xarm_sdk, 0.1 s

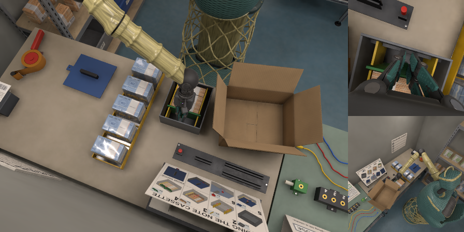R 675 22 99, 31 3 -95, 4 -100 -1, 13. Base. Camera 1053 153 1207, -31 -14 -94, -37 93 -2
arm.set_servo_cartesian([674.8, 21.5, 99.0, -179.2, -18.0, 2.1])
arm.set_gripper_position(99)
base.move(0.0, 0.0, 0.0)

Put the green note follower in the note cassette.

arm.set_servo_cartesian([674.9, 21.6, 98.9, -179.1, -18.1, 2.1])
arm.set_gripper_position(199)
base.move(0.1, 0.0, 0.0)
